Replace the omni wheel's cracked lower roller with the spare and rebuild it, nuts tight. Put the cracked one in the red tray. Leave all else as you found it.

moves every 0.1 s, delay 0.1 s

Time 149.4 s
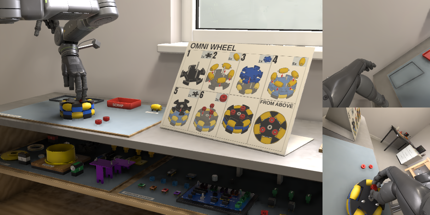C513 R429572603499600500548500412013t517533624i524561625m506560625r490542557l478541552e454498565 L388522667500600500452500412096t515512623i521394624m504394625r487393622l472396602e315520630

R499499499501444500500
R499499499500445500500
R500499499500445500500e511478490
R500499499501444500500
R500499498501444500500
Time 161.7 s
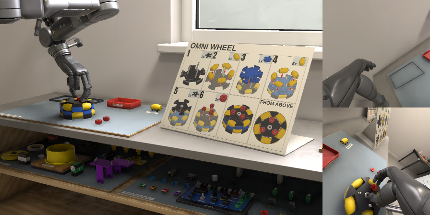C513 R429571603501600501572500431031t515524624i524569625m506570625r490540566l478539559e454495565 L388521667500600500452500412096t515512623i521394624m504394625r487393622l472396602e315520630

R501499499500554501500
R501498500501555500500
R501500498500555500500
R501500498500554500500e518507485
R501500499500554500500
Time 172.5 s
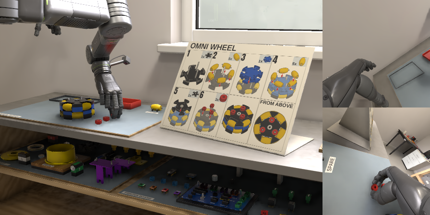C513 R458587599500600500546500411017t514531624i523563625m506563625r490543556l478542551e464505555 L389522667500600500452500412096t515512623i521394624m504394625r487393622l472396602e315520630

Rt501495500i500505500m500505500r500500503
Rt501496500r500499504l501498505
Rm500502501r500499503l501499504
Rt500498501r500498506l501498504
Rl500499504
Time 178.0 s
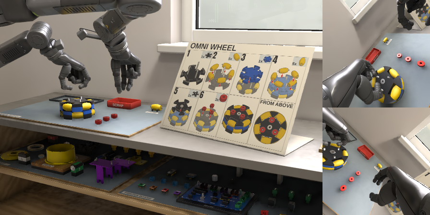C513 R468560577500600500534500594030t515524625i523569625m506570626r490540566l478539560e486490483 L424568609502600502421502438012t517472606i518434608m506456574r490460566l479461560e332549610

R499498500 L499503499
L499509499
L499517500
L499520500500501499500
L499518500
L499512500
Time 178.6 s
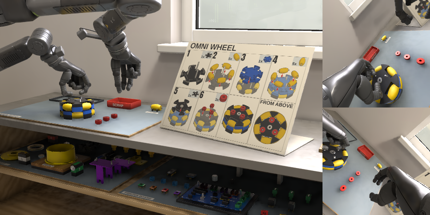C513 R468560578500600500534500594030t515524625i523569625m506570626r490540566l478539560e486490483 L425575609502600502421502439012t517472606i518434608m506456574r490460566l479461560e330551609

L499507500
L499503500
hold
Lt501499501
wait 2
Lt501495500i500505500
hold
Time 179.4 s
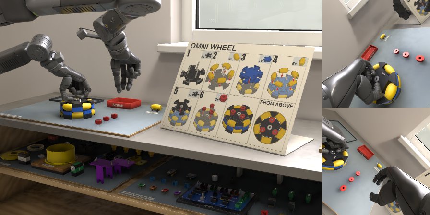C513 R468560577500600500534500594030t515524625i523569625m506570626r490540566l478539560e486490483 L425578609503600502421503439011t517472606i518434608m506456574r490460566l479461560e329552608

Li500505500
hold
Li500499501
Lt500502500i500501500
Lt500500499i501504499m500500498r500500498l500500499
L499501499m500500497r500500497l500500498
Lt500498499m500500497l500500497
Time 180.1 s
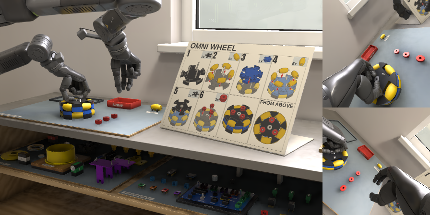C513 R468560577500600500534500594030t515524625i523569625m506570626r490540566l478539560e486490483 L425578609503600502421503439005t518468605i518440607m506457573r490460565l479461559e329552608

Lt500497499i500504499m500500498r500500498
Lm500500498r500499498
Lt500498499l500500499
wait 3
L499500499
L499498499
L499495499
L499490499
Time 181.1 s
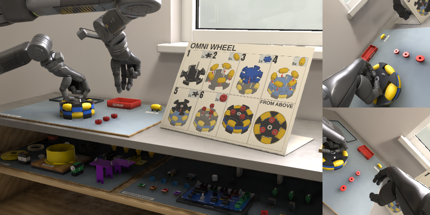C513 R468560578500600500534500594030t515524625i523569625m506570626r490540566l478539560e486490483 L425578609502600502421503439004t518467606i518440608m506457569r490459562l479460556e329552608

L499485500t500495498i501507497m500500499r499500499l500499499
L499481500m500500498r499500498
L499480500t500494497i501508496l500499498
L499484499t501492496i502508496m500499498r500499498
L498490500i502509496m500499498r500499498l501500498
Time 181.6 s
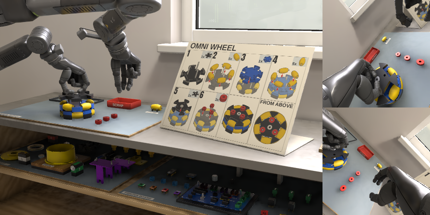C513 R468560577500600500534500594030t515524625i523569625m506570626r490540566l478539560e486490483 L425571609503600502421503439004t518467606i518440608m507457568r490459560l478459555e331550609

L499494500t501491496i502509495m500500497r500499498l501499498
Lt501492496i501509495m500500497r500499498
L499498500t501493497i501507496r500499498l500499498
Lt500494497m500499498r500499498
Lt500495497i501506497
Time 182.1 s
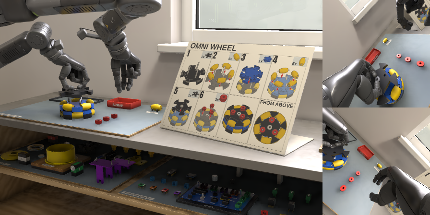C513 R468560578500600500534500594030t515524625i523569625m506570626r490540566l478539560e486490483 L425568609502600502421503439004t518467607i518441608m507456564r490457557l478458552e331549610

hold
Lt500496498i500505498
Lm500500501r500500501l500501501
Lm500500502
Lt500497498i501504497m500501502r500501501l501501501
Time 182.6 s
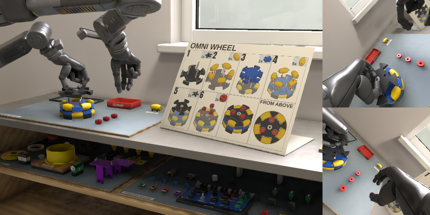C513 R468560578500600500534500594030t515524625i523569625m506570626r490540566l478539560e486490483 L425568609502600502421503439004t518467607i518441609m507455563r490457556l478458551e331549610

L498499500t500498499i501503498m500501503r500501502l501500502
L493499502m500501503r500501503l501501502
L487499505t500497498m500500503l500501502e489498506
L477499510499500500500t500496498i500504498m500500501r500500501l500500501
L468498515i500505498m500500499r500500499l500499500
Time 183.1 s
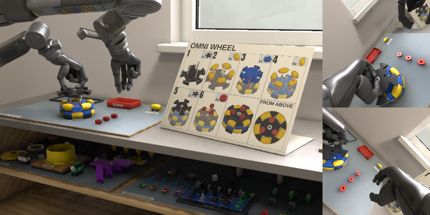C513 R468560578500600500534500594030t515524625i523569625m506570626r490540566l478539560e486490483 L422569610502600502421503439004t518467607i519441608m507456567r490458560l479460554e329549611

L462499518498500500500m500500498l500499499
L460499519r500500498
L459499520498500500500
L461500518i501504498
L466506516498500501500t500497499m500500501r500500501
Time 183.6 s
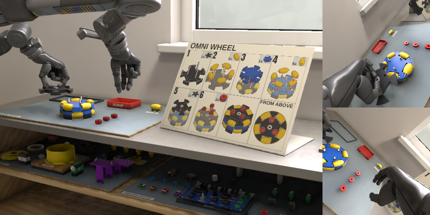C513 R468560578500600500534500594030t515524625i523569625m506570626r490540566l478539560e486490483 L403568619503600499421501439004t518467607i518441609m507456566r490458558l478459553e309549614

L472515513t500498499i501503498m500500502r500500502l501501501
L483526508498500500500m500500503r500501503l501501502
L492533504e484506491
L497533501499500500500m500500502r500500502l500500502
L498527500t500497498l500500501
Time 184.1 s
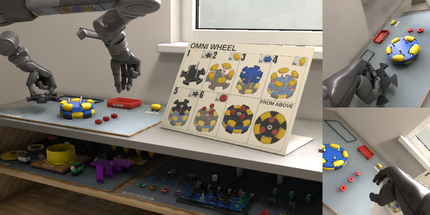C513 R468560577500600500534500594030t515524625i523569625m506570626r490540566l478539560e486490483 L392579624502600496421499439004t518468607i519441608m507456568r490459561l479460555e294550612

L499518500
L499510500m500500499r500500499l500500499
L500504500
L499502500i500504498
L499501500m500500499
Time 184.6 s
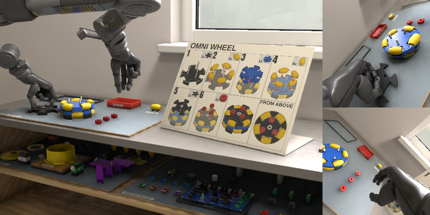C513 R468560577500600500534500594030t515524625i523569625m506570626r490540566l478539560e486490483 L391588624502600496421499439004t518467607i519441608m507456569r490459561l478460555e293552609

Lr500500499
Ll501500499
hold
Li500503499
Lt500499500i500501500l500500501
L499498499t500501500i500499500
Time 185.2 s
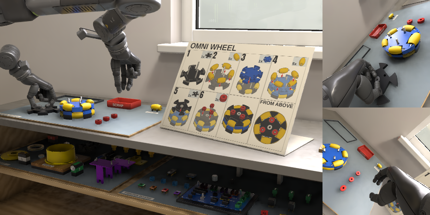C513 R468560577500600500534500594030t515524625i523569625m506570626r490540566l478539560e486490483 L391588624502600496421499439004t518467607i518441608m507456568r490459560l479460554e293553609

L499497500t500502500i500498500
L499497500t500503500i500497500
Lt500506501i499494500m500500502r500500502l500500501
L499498500t500504500i499494499m500500504r500500503l500501502
Lm500500505r500500503l501501503
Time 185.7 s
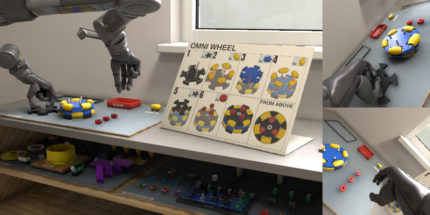C513 R468560577500600500534500594030t515524625i523569625m506570626r490540566l478539560e486490483 L391588624502600496421499439009t518471607i518437609m507456568r490459560l478460555e293552609

hold
Lm500500502r500500502l500500502
hold
Ri500500501 Lm500500501r500500502l500500501
Rt500496501i500505502m500496498 Lr500501501
Rt500485502i498517503m499483486 Lr500501501
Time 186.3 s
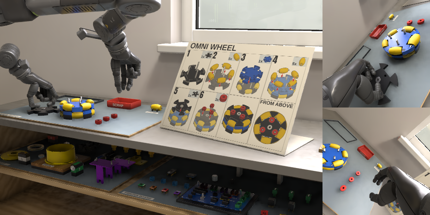C513 R468560577500600500534500594030t515524625i523570626m506569625r490540566l478539560e486490483 L391587624502600496421499439014t518473607i517433608m507456574r490459565l479461559e293552609

Rt500473500i494528500m499476469
Rt500470498i493528497m500480460
Rt500478497i494518496m501493469
Rm501499481
hold
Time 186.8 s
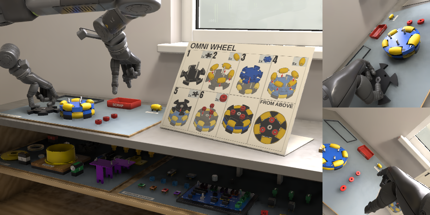C513 R468560577500600500534500594069t515490624i516604624m506544580r490540566l478539560e486490483 L391587624502600496421499439014t518473607i517433608m507456574r490460566l479461559e293552609

hold
hold
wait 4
Rt500510501i500495501 L499494500
R498499500t500515501i500489501 L499489500
R494500502501504501500t500514498i500488500 L499481500
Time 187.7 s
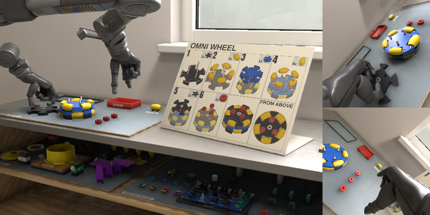C513 R468560577500600500534500594062t515494624i515599626m506544575r490540566l478539560e486490483 L391586624502600496421499439014t518473607i517433608m507456574r490460566l479461559e293552609

R488501505501510501500t500511493 L500474500
R477502509501520502500t501512485i500492490 L499468500
R468503514502529502500t501510485i501489482 L499465500
R459505518503537502500t500505491i501490484 L497465501
R454506520504543502500i500498497 L493467502500501500500
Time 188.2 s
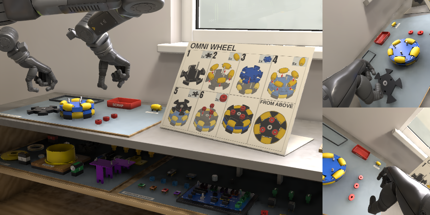C513 R457562582497600503563499577032t516514609i516579612m506544575r490540566l478539560e488489496 L391571624502600496421499439014t518473607i517433608m507456574r490460566l479461559e295548613

R451507520504545502500t500505498i499500503m500500499r500500499l501500499 L482472504500503501500
R450507520504546501500t500502499i500499498r499500500l501500500 L471478506501504501500e474482507
R449507520504546500500t500500501i500500499r499500500e452511593 L461484509503505501500e460481503
R451507519504545499500t501503500i501496497m500500498r500500499l500500499e443496582 L459490509503506501500
R459507516504540498500t500501499i500498498m500500501r501500500l500500501e445489563 L468494506
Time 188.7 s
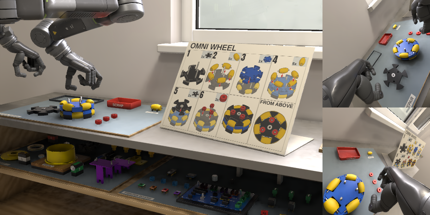C513 R432566593501599512600498507029t516517608i516578610m506544574r489540566l479539559e474496545 L378560628501600499417500444014t518473607i517433608m507456574r490460566l479461559e286540617

R468509512503534498500t500503498i500499499m500500501l501500500e452490545 L481496503501503500500
R482508507503524499500t500499500i500500499r500500501l500500501e468497526 L492498500
R492506503502515500500t500499500 L498498500
R498504500501507500500
R499502499500503500500 L500499499
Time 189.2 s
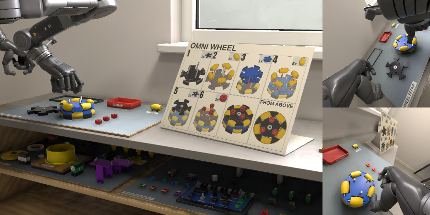C513 R420570598510598515592496460026t516519606i516575607m506544574r490540566l478539560e453493566 L370559630500600500415500447014t518473607i517433608m507456574r490460566l479461559e275536615

hold
R499499499
hold
hold
hold
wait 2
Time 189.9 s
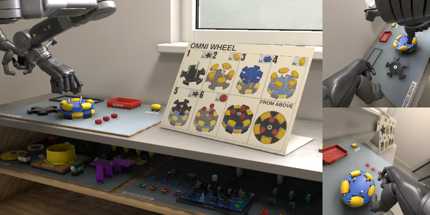C513 R420571598511598514591496459026t516518606i516575607m506544574r490540566l478539560e452494566 L370559630500600500415500447014t518473607i517433608m507456574r490460566l479461559e275536615

R502499498 L502499498
hold
hold
hold
R500503499
R500508499
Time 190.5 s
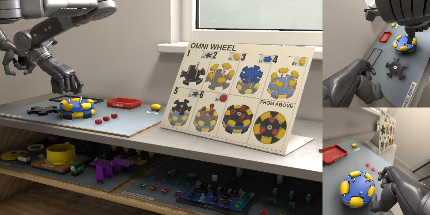C513 R421571598510598514591496459026t516518606i516575607m506544574r490540566l478539560e452494566 L371559629500600500415500447014t518473607i517433608m507456574r490460566l479461559e275536616

R500515499
R501520499500499500500
R501519498
R500514498
R500508499
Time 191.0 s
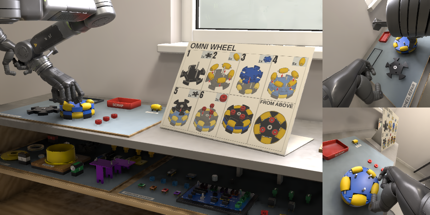C513 R421579598510598514592496460026t516518606i516575607m506544574r490540566l478539560e451499567 L371559629500600500415500447014t518473607i517433608m507456574r490460566l479461559e275536616

R500504500
R501502499
hold
Rt501499501
hold
Rt501502500i500498500
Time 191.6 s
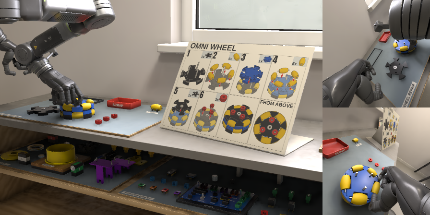C513 R420581598510598515592497460026t516519606i516575607m506544574r490540566l478539560e451500567 L370559629500600500415500447014t518473607i517433608m507456574r490460566l479461559e275536615

Rt501507500i501492500
Ri500497500
Rt500503500i500498500m500500499r500500499l501500499
Rt500503500i500498499m500500497r500500497l501500497
Rt500501500
Rt500503500i500497499m500500497r500500497l500500498
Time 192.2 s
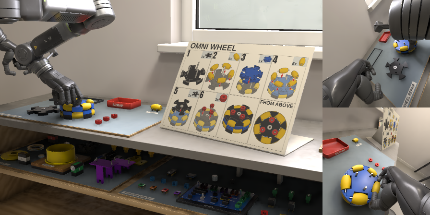C513 R420581598510598515592497460019t517523606i517571607m506544573r490540565l479539559e451500567 L370559629500600500415500447014t518473607i517433608m507456574r490460566l479461559e275536616

Rt500504500m500500498r500501498l500501498
Ri500497500
Rm500500499
Rt500504500i500495499m500500499r500500499
Rt501505499i501495498m500500498l500500499
R501500498t500506499i501494498r500500498
hold
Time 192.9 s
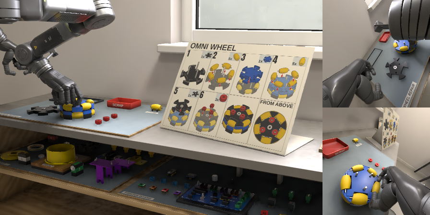C513 R420581598510598515592496460018t517523606i517570607m506544568r490541561l479540555e451500567 L371559629500600500415500447014t518473607i517433608m507456574r490460566l479461559e276536616

R501498499t500508498i501493497m500500498r500501498l500500499
R500495499
R500491499t501509497i502492497m500501498l500501498
R500486499
R501481499t501511497i501490497m500500498r499501498
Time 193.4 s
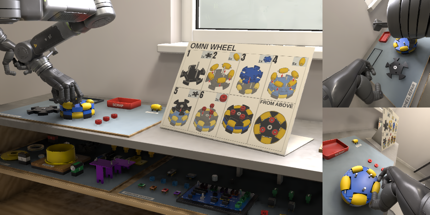C513 R420579598510598514592496460019t517524606i518570607m506544566r490542559l478541553e451499567 L371559629500600500415500447014t518473607i517433608m507456574r490460566l479461559e275536616

R501478498
R500482499t501512496i501489496m500500498l500500499
R500488499t500509497i501492497r500501498
R500493499t500505498i501495498m500501499l500501499e500492500
R500496499e498490501
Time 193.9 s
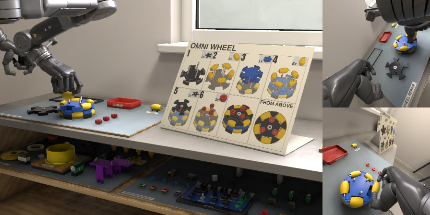C513 R421570598510598514592496460019t517524607i517570608m506545563r490543556l478541552e453494566 L371559629500600500415500447014t518473607i517433608m507456574r490460566l479461559e275536615

R500498499e495490503
Re497492502
hold
hold
hold
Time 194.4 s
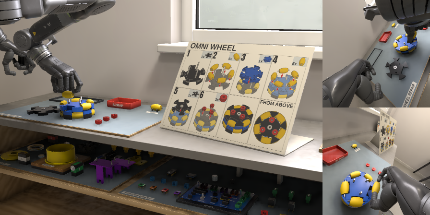C513 R421570598510598514592496460019t517523607i517570608m506545563r490543556l478542551e451490567 L371559629500600500415500447014t518473607i517433608m507456574r490460566l479461559e275536616

R507498501
R515497505
R530497511
R542497515
R550498518
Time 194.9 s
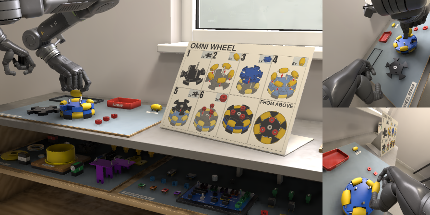C513 R429569601510598514592496460019t517523607i517570608m506545563r490543556l478542551e454489564 L370559629500600500415500447014t518473607i517433608m507456574r490460566l479461559e276536616

R552499519t501506498
R552499519t501507498i501494498
R551501519501500500500t501508497i501493497
R541512515t500509497i501492497
R529524510t500510497i501491497
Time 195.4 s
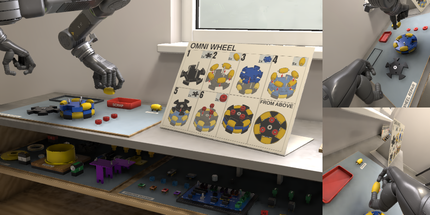C513 R456570612510598514592497460019t517524607i517570608m506545563r490543556l478542551e463488557 L371559629500600500415500447014t518473607i517433608m507456574r490460566l479461559e275536616

R515534505t501512496i502490496
R505537501i502489496
R499529499
R499517499
R499507499t500510496i501490496
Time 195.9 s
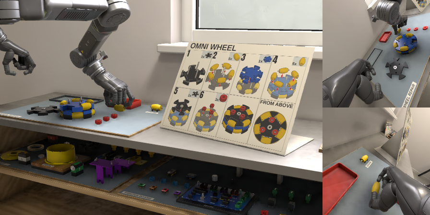C513 R461586614510598515592497460019t517524607i517570608m506545563r490543556l478542551e463498558 L371559629500600500415500447014t518473607i517433608m507456574r490460566l479461559e275536616

R499503499t500507498i501494498m500500499
Rt500505498i501495498
R500500499
L500499499
hold
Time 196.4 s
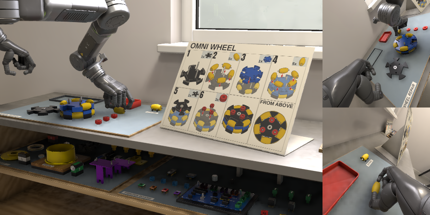C513 R461588614510598515592497460019t517524606i517570608m506545562r490543556l478542551e462499558 L371559629500600500415500447014t518473607i517433608m507456574r490460566l479461559e275536616

Rt500504499i500496499
R500499499t500501500i500499500
Rt500499500i500501500
R500498499t500498500
Rt500497500i500502500
R500497499t500497500i500503500m500500501r500500501
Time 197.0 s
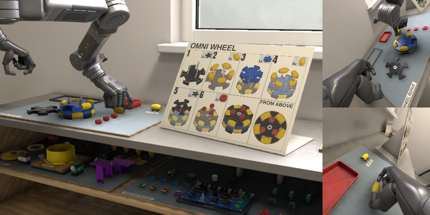C513 R461587614510598515592497460020t517523606i517571608m506545562r490543556l478542551e462499558 L371559629500600500415500447014t518473607i517433608m507456574r490460566l479461559e275536616

R500497499t499497500i499504500m500499505r500500503l500499501
Rm500499506r500498506l500498503
Rm500500506r500496505l501498506
Rt500499500m500500506r500498505l501499503
Rm500500505r500499504l501500502
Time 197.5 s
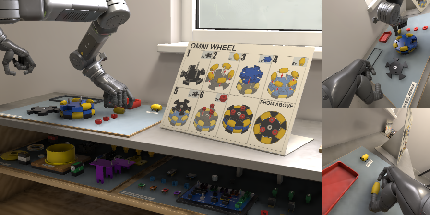C513 R461587614510598515592497460026t516519606i516575608m506544568r490541561l478540555e462499558 L371559629500600500415500447014t518473607i517433608m507456574r490460566l479461559e275536616

Rm500499504r500501503l500500502
Rr500500502 Lt500502504i500496506m499500504
Rl500500502 Lt500512513i500485515m498495523
Lt499526517i502471516m498478542
Lt500532511i506472509m501446543
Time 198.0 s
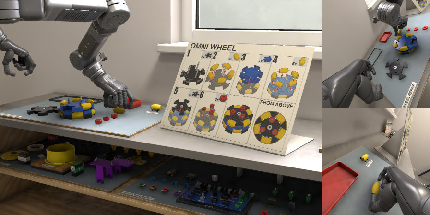C513 R461587614510598515592497460026t516518606i516575608m506543574r490540566l478540558e462499558 L371559629500600500415500447021t518477612i517426616m505457582r490460566l479461559e275536616

Rl501499501 Lt500525503i502482501m504447527
Lt498512499i504492499m501465507
Lt498506499m500483500
Li502499500
hold
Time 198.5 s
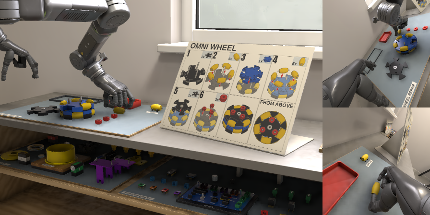C513 R461587614510598515592497460026t516518606i516575608m506543574r490540566l479539559e462499558 L371559629500600500415500447096t516511623i523395624m507398625r490460566l479461559e275536616

hold
R500494499 L506499497500498500500
R500489499 L514500494500496500500
R501480499 L527502490500493500500
R501473499 L537503486500489500500
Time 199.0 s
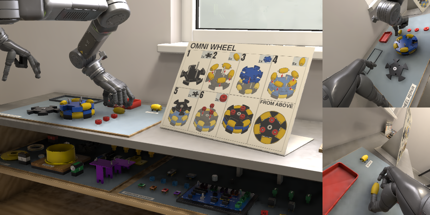C513 R461585614510598515592497460026t516518606i516575608m506543574r490540566l479539559e463498558 L373559628500600500416500445096t515512623i524394624m506394625r490460566l479461559e279538616

R500467499 L547504483501486500500
R501466498e503477495 L551505482501484500500
R500466497500498501500 L553504481501484500500
R501468494499493501500 L553504480500484500500
R502476486498484501500 L553505480500484500500e565498492
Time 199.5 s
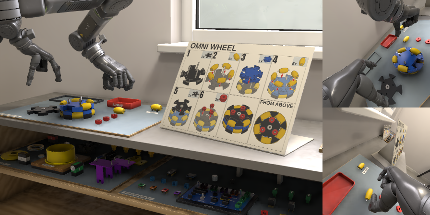C513 R461569614509598515592497461026t516518606i516575608m506543574r490540566l479539559e465487555 L397562621500600500433500426096t515512623i524394624m506394625r490460566l479461559e310546616

R504483479497474501500 L551506481501484500500e560490493
R506490472496464501500 L547506484501485500500e554491488
R506495467496458501500e531493444 L538507486500488500500
R505497465496456500500e531502435 L524506490500492500500
R504497465495455499500e528512428 L513504494501495499500
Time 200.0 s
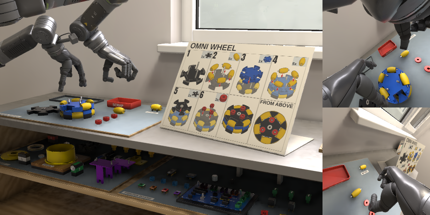C513 R464561602501599512599498512026t516518606i516575608m506543574r490540566l479539559e477478535 L423565612500600500455499411096t515512623i524394624m506394625r490460566l479461559e340544610

R503497466495455498500e523520422 L505502498501497499500
R504497466496456498500e514520422
R505497468496457498500e506520424
R503497472497463497500e499519438 L499499500
R502497479498473498500e497513454
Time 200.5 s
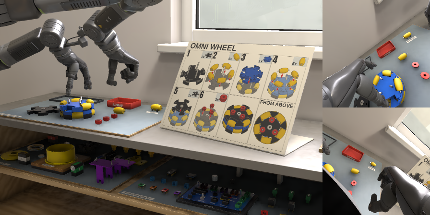C513 R467560584498600502560500580026t516518606i516575608m506543574r490540566l479539559e487487496 L427567610500600500460500408096t515512623i524394624m506394625r490460566l479461559e344544608

R501498487499484499500e496509474
R500499494499491499500
R499499498500496500500
R500500499500499500500
hold
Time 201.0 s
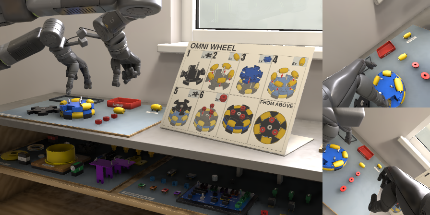C513 R468560578500600500534500594026t516518606i516575608m506543574r490540566l479539559e486491483 L427567611500600500460500409096t515512623i524394624m506394625r490460566l479461559e344544608

R499499499
hold
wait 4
R497498501 L497499500
hold
hold
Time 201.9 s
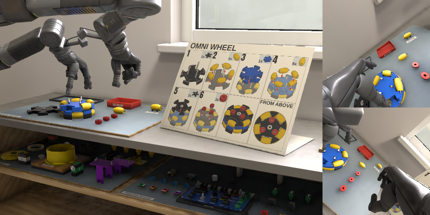C513 R468560578500600500534500594026t516518606i516575608m506543574r490540566l479539559e486491483 L427567611500600500460500409096t515512623i524394624m506394625r490460566l479461559e344544608

hold
L499503500
L498509501
L498518501
L498523500
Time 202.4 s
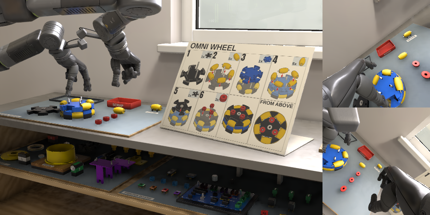C513 R467560578500600500534500594026t516518606i516575608m506543574r490540566l479539559e486491483 L426570611500600500460500409096t515512623i524394624m506394625r490460566l479461559e343545608

L498522500
L499518500
L499512500
L499506500
hold
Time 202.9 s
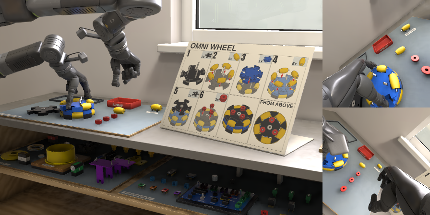C513 R467560578500600500534500594026t516518606i516575608m506543574r490540566l479539559e486491483 L426580611500600500460500409096t515512623i524394624m506394625r490460566l479461559e340549605

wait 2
Lt500495501i500505501m500506500
Lt500489501i500511501m500511500
Lt499492501i500506501m500512500
Lt499498500i500502500m500505500
Lt500493501i500503500m500501500
